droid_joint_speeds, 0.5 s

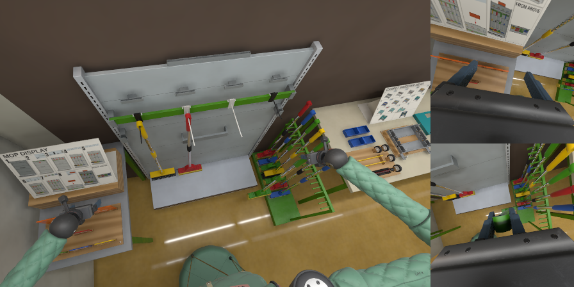R joints 66 101 -73 128 76 -61 35, 563 -591 361, 42 -2 -91, -5 -100 0, 30. L joints 76 90 -90 128 60 -55 44, 623 502 291, 50 -2 -86, -5 -100 0, 102. Torso joints 859. Base. Camera 339 67 1355, 37 -20 -91, -28 -95 9

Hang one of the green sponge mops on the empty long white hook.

[0.02, -0.48, 0.17, 0.00, -0.17, -0.37, 0.39, 0.77, 0.00, 0.00, 0.00, 0.00, 0.00, 0.00, 0.00, 0.07, 0.000, 0.000, 0.000, 0.000]
